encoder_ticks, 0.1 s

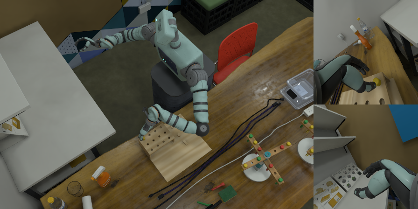R joints 25 51 8 133 135 108 -91, 526 -429 348, 97 -4 -23, -1 -99 15, 42, tips 13 12 104, 18 67 105, 3 67 105. L joints 42 61 -30 125 70 -111 113, 509 256 140, 8 -8 -99, -93 -37 -5, 31, tips 13 -17 104, 18 -61 105, 3 -61 105. Torso joints 197. Base. Camera 849 930 1809, -28 -41 -87, -80 60 -3
2334,2625,2136,3558,3586,3282,1008,42,13,12,104,18,67,105,3,67,105,2529,2744,1710,3473,2850,783,3338,31,13,-17,104,18,-61,105,3,-61,105,197,0,0,2048

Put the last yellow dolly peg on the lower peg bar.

2333,2625,2137,3557,3587,3280,1009,42,13,12,104,17,66,105,3,67,105,2522,2738,1707,3468,2831,799,3330,31,13,-17,104,18,-62,105,3,-60,105,197,0,0,2048
